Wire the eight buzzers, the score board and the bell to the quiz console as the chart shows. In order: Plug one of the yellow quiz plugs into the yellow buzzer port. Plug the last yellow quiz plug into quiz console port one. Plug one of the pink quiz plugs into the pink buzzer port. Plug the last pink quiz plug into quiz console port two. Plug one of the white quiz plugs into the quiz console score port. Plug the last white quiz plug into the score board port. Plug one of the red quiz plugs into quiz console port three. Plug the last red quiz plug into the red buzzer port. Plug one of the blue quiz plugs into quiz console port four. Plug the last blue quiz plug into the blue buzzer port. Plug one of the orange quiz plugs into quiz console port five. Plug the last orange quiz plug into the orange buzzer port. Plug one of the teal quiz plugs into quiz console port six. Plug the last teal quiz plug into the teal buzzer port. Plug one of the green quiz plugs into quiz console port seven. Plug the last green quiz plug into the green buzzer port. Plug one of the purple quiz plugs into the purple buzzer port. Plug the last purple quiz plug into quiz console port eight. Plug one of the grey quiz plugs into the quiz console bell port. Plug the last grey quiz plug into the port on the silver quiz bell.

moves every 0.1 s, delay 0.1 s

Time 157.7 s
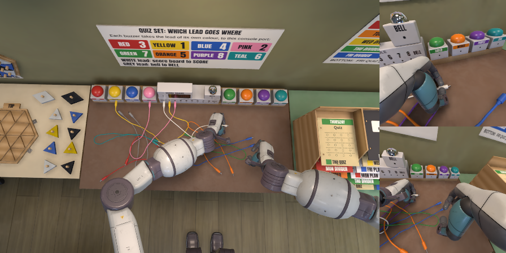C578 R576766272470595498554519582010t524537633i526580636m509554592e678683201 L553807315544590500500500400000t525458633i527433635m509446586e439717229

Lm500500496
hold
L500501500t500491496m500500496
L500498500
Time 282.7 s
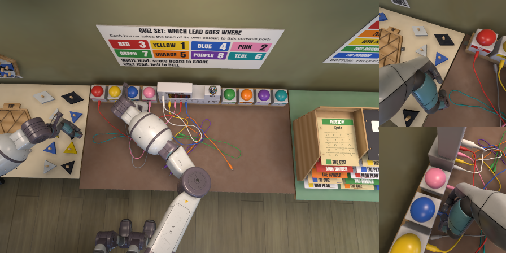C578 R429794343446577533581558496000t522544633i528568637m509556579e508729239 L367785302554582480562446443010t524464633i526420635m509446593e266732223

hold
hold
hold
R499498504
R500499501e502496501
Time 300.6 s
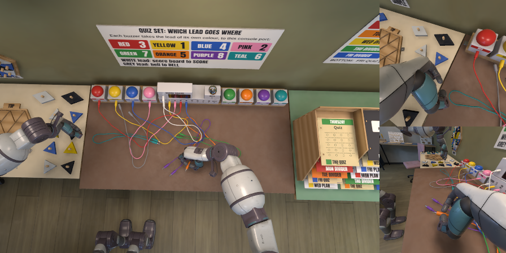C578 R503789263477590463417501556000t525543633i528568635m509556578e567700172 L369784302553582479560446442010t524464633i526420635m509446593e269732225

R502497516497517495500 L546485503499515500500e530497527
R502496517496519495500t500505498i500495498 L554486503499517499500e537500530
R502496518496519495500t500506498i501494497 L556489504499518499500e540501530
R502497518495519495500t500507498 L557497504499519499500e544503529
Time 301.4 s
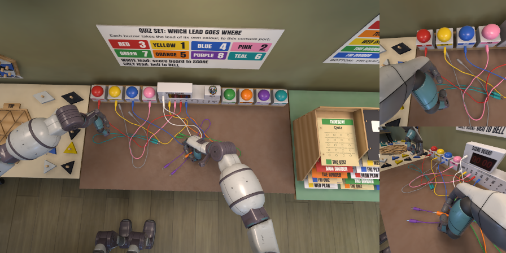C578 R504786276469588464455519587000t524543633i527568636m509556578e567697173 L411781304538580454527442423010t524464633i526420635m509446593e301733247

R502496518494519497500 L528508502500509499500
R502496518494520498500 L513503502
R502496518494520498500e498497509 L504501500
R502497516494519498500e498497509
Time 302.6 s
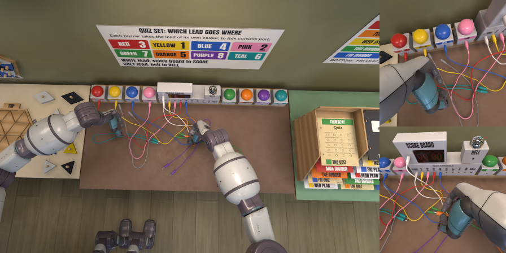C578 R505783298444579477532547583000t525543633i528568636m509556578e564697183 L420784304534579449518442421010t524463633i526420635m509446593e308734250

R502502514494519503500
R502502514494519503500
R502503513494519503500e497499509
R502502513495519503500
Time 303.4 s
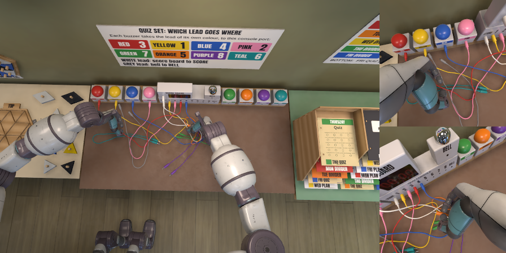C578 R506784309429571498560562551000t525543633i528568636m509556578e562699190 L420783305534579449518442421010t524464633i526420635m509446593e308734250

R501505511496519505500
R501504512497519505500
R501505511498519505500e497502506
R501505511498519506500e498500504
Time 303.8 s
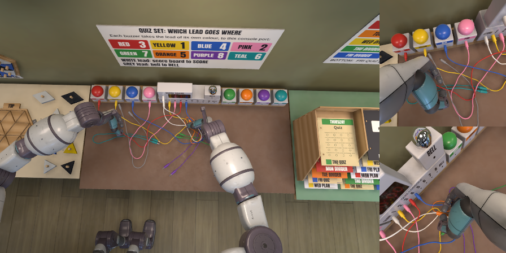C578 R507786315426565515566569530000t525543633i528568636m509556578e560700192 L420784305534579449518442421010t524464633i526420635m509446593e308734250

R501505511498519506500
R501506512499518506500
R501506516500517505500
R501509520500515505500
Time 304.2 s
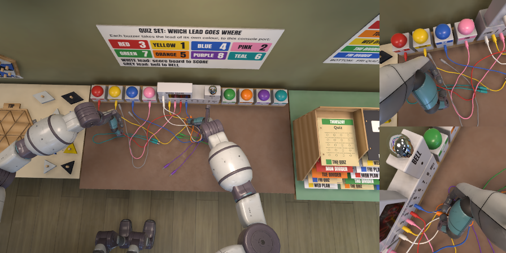C578 R507788321427558535565576509000t525543633i528568636m509556578e559702194 L420784304534579449518442421010t524464633i526420635m509446593e308734250

R500510525500513504500
R501510525500510503500
R500509522500507502500
R500506513500504501500
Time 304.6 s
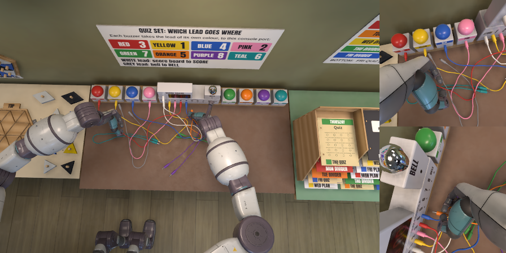C578 R508792331429555545561579499000t525543633i528568636m509556578e555706201 L420784305534579449518442421010t524464633i526420635m509446593e308734250

R500502505t501508496i501492496
Rt500505497i500495497
Rt500504498i500496498
hold
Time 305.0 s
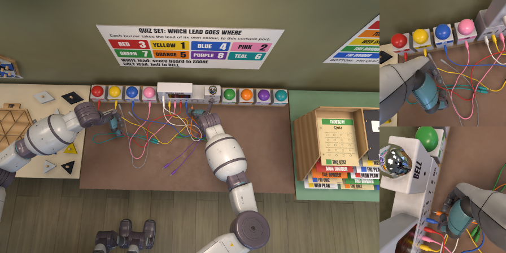C578 R508792332430555546561579499000t525543633i528568636m509556578e554706202 L420783304534579449518442421010t524464633i526420635m509446593e308734250

hold
R499501503496501500500
R498501505493502500500
R498500506i501495498e493497513
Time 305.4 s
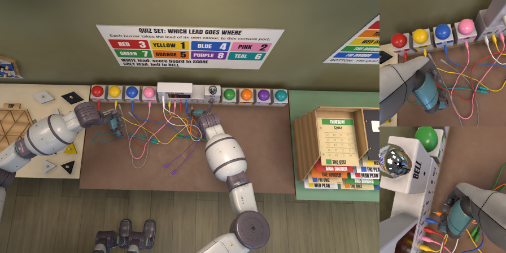C578 R508793333430556545561579496000t525543633i528568636m509556578e553706204 L420784304534579449518442421010t524464633i526420635m509446593e308734250

R499501506
R501500506
R500500505
R500500505
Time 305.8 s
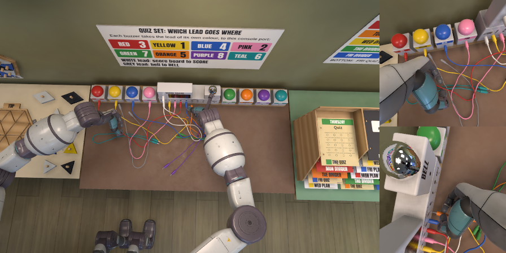C578 R507793335431557544561579493000t525543633i528568636m509556578e551706207 L420784304534579449518442421010t524464633i526420635m509446593e308734250

R500500506
R500500505
R500500504
R500500503t501505498i500495497
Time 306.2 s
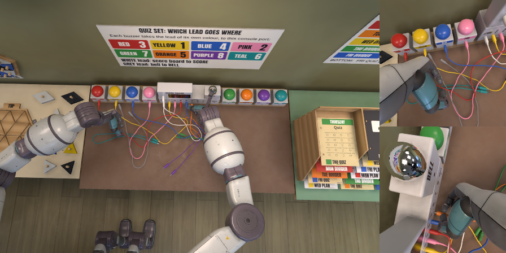C578 R507793337431557544561579493000t524543633i528568636m509556578e550706208 L420784304534579449518442421010t524463633i526420635m509446593e308734250

R500500502t502506497i501494496
Rt502507497i501493496
Rt502508497i502492496
Rt502509496i502491495
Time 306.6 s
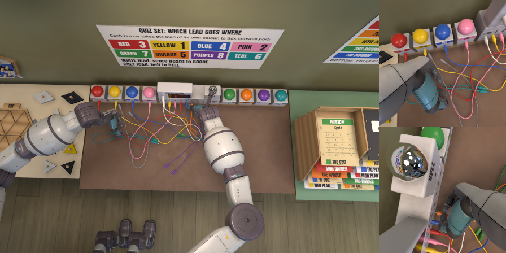C578 R507793338431557544561579493000t524543633i527568636m509556578e550706208 L420783304534579449518442421010t524463633i526420635m509446593e308734250

R500500502t503514493i503486491m500500501
R499499503t503520489i503481487
R499499504i504481487
R500500505t504520489i505480487
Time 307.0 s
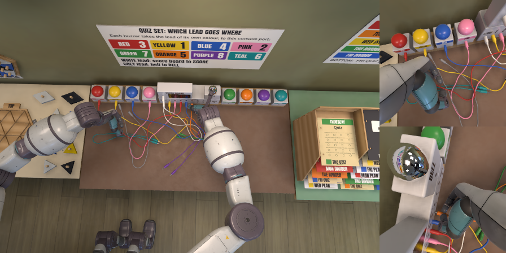C578 R507793338431557544561579493000t524544633i528568636m509556579e550706209 L420783304534579449518442421010t524463633i526420635m509446593e308734250

R500500506i504480487
R500500505m500500499
R500500506
R500499506
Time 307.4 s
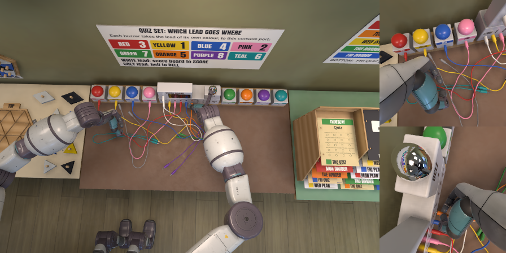C578 R507793339431557544561579493000t524544633i527568636m509556579e549707210 L420783304534579449518442421010t524463633i526420635m509446593e308734250

R499499507
R500499508
R500499509
R499499509
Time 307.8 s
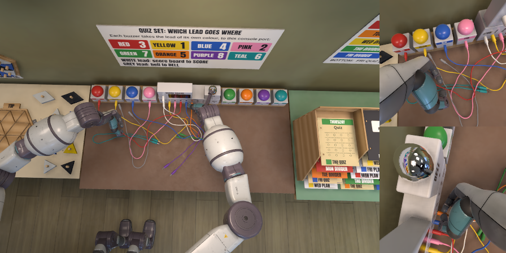C578 R507792340431557544561579493000t524544633i527568636m509556578e549707211 L421783304534580449518442420010t524464633i526420635m509446593e308734250

R499499507
R499498509
hold
hold
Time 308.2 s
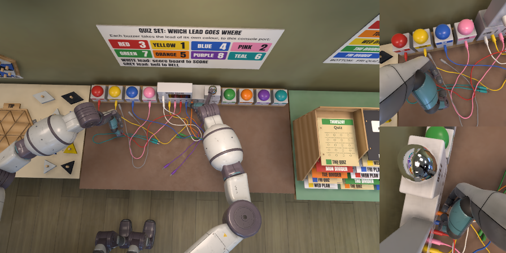C578 R507792341431558544561579492000t522544633i527569636m509556578e548707211 L420783304534580450518442420010t524463633i526420635m509446593e308734250

hold
R499499505500500500500
R499500502
R499500499
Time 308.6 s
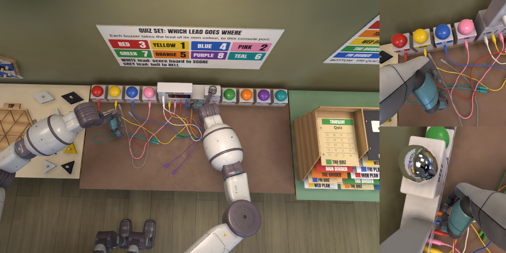C578 R507792341431558544561579492000t522545633i527569636m509556578e548707211 L420783304534580449518442420010t524463633i526420635m509446593e308734250

R499501497
Rt504520490
Rt503519491i504481488
Rt503519490
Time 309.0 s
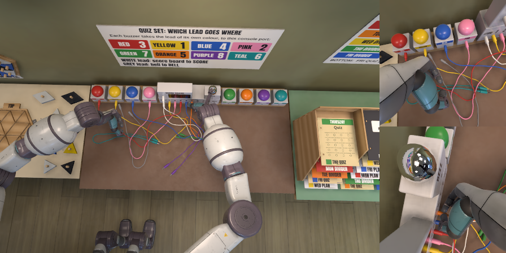C578 R507792340431557544561579492000t524544633i527568636m509556578e549707210 L420784305534579449518442421010t524464633i526420635m509446593e308734250

Rt503520489i504480487
hold
R500500499t502511495i502489494
R500499500t499500500i499500500
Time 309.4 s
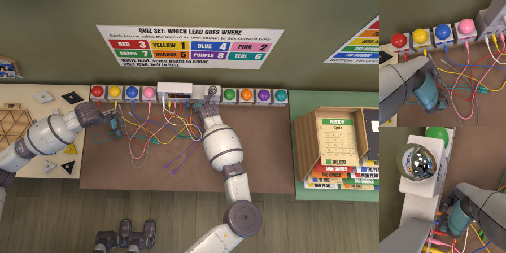C578 R507793340431558544561579492000t524544633i528568636m509556578e549707210 L420784305534579449518442421010t524463633i526420635m509446593e308734250

Rt500499500i500501500
R499499500
Rt500499500i500501500
R499500500t500498500
R502498497t500494500i499505500m500500501
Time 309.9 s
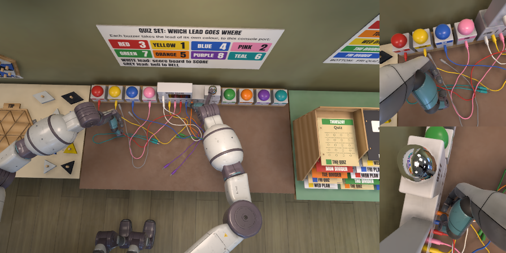C578 R507792340431558544561579492001t523542633i527571637m509556578e549707210 L420784304534579449518442421010t524464633i526420635m509446593e308734250

R507494493t500492500i498511499m500499506
R508488486i498512498m500498509
R503481479t500497500i499506499m500498509e515486481
R497477472500499499500t501501500i500500499m500500507e517483477
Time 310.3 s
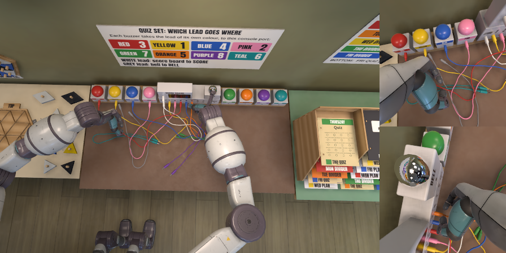C578 R509788335431558544561579492012t523535633i526582635m509554587e553704205 L420784305534579449518442421010t524463633i526420635m509446593e308734250

R492475465499498496500i500498500m500501505e517483475
R490479462498496491500e515483475
R492485462498493487500m500500502
R496490468498493487500
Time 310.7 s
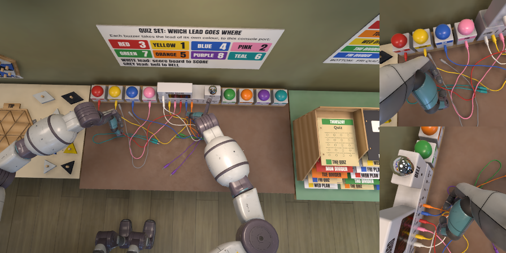C578 R506779319437567539572569496010t524537633i526580635m509554592e559697195 L420783304534579449518442421010t524464633i526420635m509446593e308734249

R498495474498494489500
R498498484499496493500
R499499493
hold
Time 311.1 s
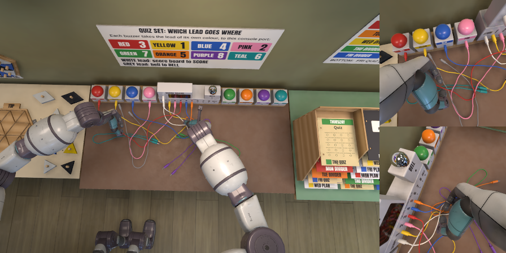C578 R506778313442573536578563498010t524537633i526580635m509554592e561695192 L420784304534579449518442421010t524463633i526420635m509446593e308734249

L500500500
hold
R500499500
R498492498499497499500
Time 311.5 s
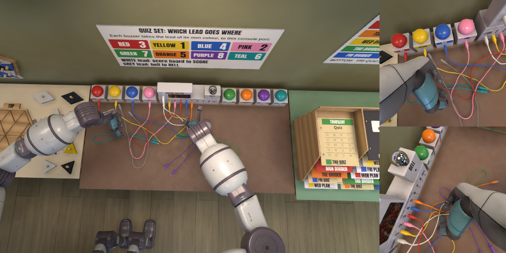C578 R506778313441573536578563498010t524537633i526580635m509554592e561695192 L420784304534579449518442421010t524463633i526420635m509446593e308734249

R496483495499493497500
R493472493499489494500
R492465490499486493500
R490459489499484492500e503484497
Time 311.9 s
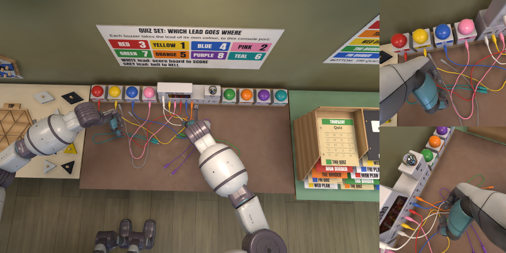C578 R504769310442577527581558509010t524537633i526580635m509554592e562692191 L420784304534579449518442421010t524463633i526420635m509446593e308734249

R490457488499484492500e503484496
R489456488499484491500e503485496
R489456488500483491500e501486498
R489458488500483491500e501488498
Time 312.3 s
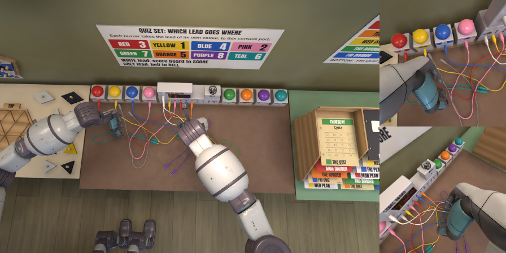C578 R499749303449585513584546530010t524537633i526580635m509554592e563686189 L420784304534579449518442421010t524463633i526420635m509446593e308734250

R489457488500483492500e501487498
R489457487501484492500e502487496
R489457487502484492500
R490457488502484492500
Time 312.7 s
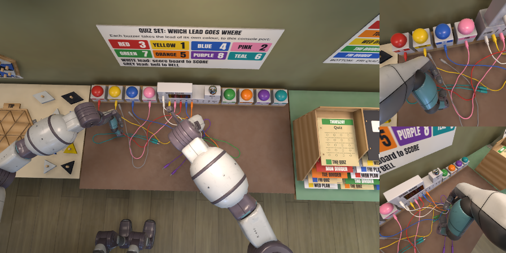C578 R495732297458590506580534549010t524537633i526580635m509554592e564681187 L420784304534579449518442421010t524463633i526420635m509446593e308734250

R490461488502485493500
R492470491501488495500
R494479494501492496500
R497490497500496498500
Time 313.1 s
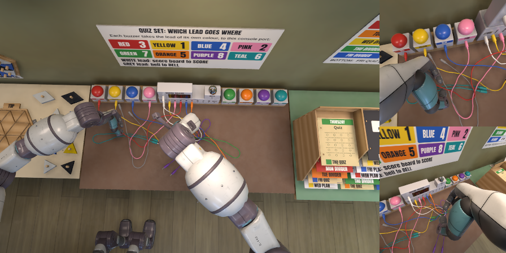C578 R493721294464593502574527561010t524537633i526580635m509554592e564678186 L420784304534579449518442421010t524464633i526420635m509446593e308734250

R499497499
hold
hold
hold
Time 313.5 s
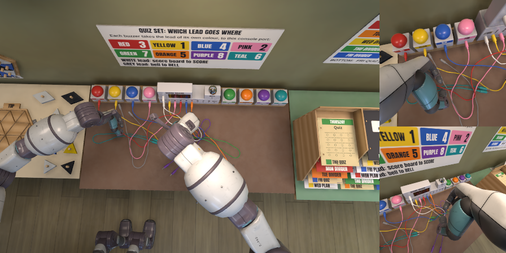C578 R493721294464593501574527562010t524537633i526580635m509554592e564678187 L420784304534579449518442421010t524464633i526420635m509446593e308734250

L491493497504500501500
L481486494508499502500
L468477490512498503500e463486491
L461472487515498504500
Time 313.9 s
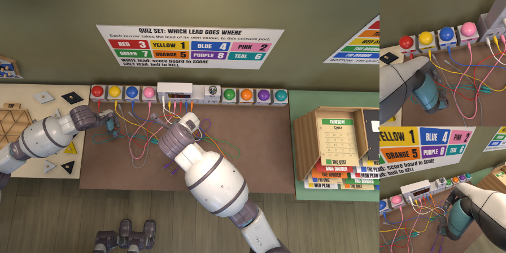C578 R493721294464593501574528562010t524537633i526580635m509554592e564678187 L414779303532585458520450416010t524463633i526420635m509446593e300731247

L457469486516498505500
L460472486515499506500
L468477489512499505500
L478484493509499504500
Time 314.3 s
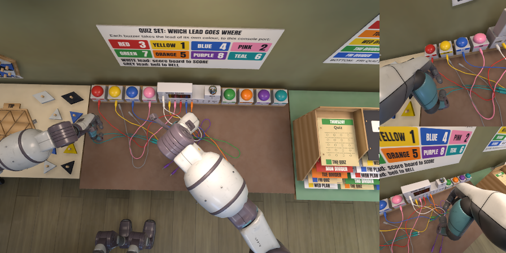C578 R493721293464593501574527562010t524537633i526580635m509554592e564678187 L397768298527594478525471408010t524463633i526420635m509446593e283725241

L489492496
hold
hold
hold
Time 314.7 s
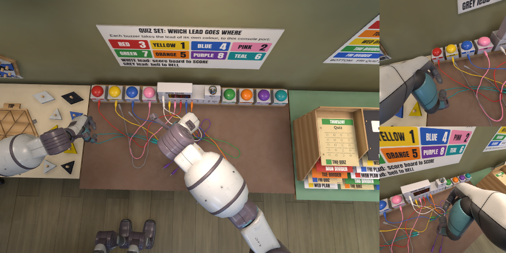C578 R493721294464593501574527562010t524537633i526580635m509554592e564678187 L395766297525595482526475407010t524463633i526420635m509446593e281724240

hold
B500498500
B500496500
B499494500
B499492500
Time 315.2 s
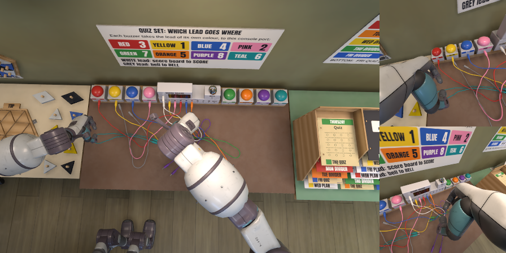C578 R493721294464593501574527562010t524537633i526580635m509554592e565678187 L395766297525595482526475407010t524463633i526420635m509446593e282724240

B499490500
L500500500 B499488500
B498486500
B498484500
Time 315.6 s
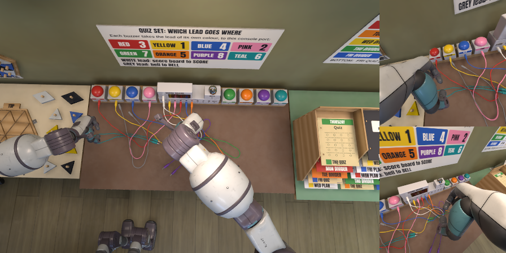C578 R498721293464593501574527562010t524537633i526580635m509554592e570678186 L400766297525595482526475407010t524463633i526420635m509446593e287724239

B498482500
B498480500
B498478501
B498477501
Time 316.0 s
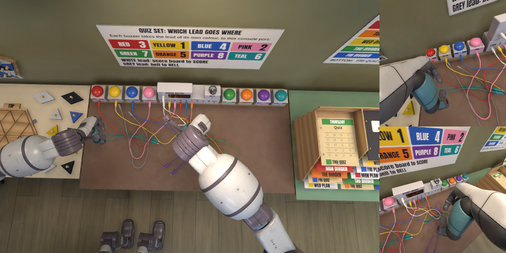C578 R506721292464593501574527562010t524537633i526580635m509554592e578678185 L408766295525595482526475407010t524463633i526420635m509446593e295724238

B498475500
B497473500
B497471500
B497470501
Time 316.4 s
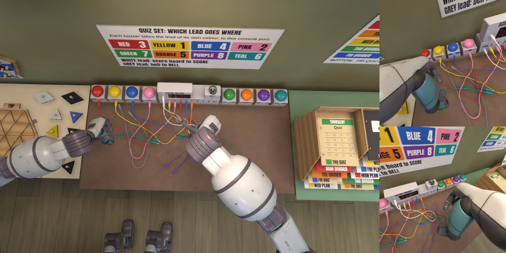C578 R515721291464593501574527562010t524537633i526580635m509554592e588678184 L417766294525595482526475407010t524463633i526420635m509446593e305724236

B497469500
B497467500
B497466500
B496464501
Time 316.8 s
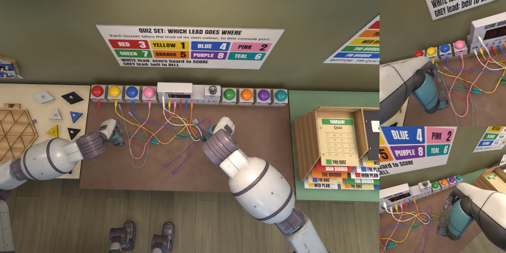C578 R530721289464593501574527562010t524537633i526580635m509554592e601678182 L432766292525595482526475407010t524463633i526420635m509446593e318724235

B496463501
B496462500
B496461500
B496460500
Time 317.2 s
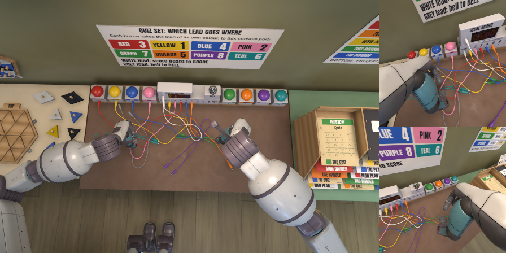C578 R545721287464593501574527562010t524537633i526580635m509554592e617678180 L447766290525595482526475407010t524463633i526420635m509446593e333724232

B496459501
B496459501
B496458500
B496457500
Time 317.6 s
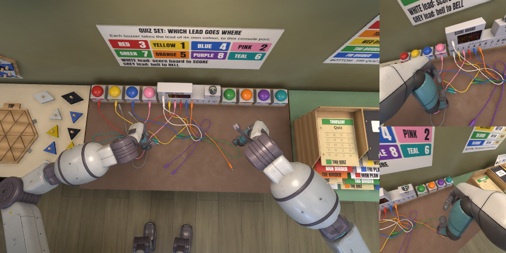C578 R559721285464593501574527562010t524537633i526580635m509554592e633678178 L461766289525595482527475407010t524463633i526420635m509446593e350724230

B496457500
B495457501
R500500500 B495456500
B495456501
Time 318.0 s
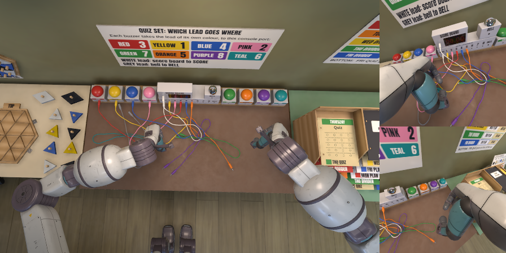C578 R579721283464593501573527562010t524537633i526580635m509554592e651678176 L481766286525595482527475407010t524463633i526420635m509446593e367724228

B496456501
B496456501
B496456500
B496456500
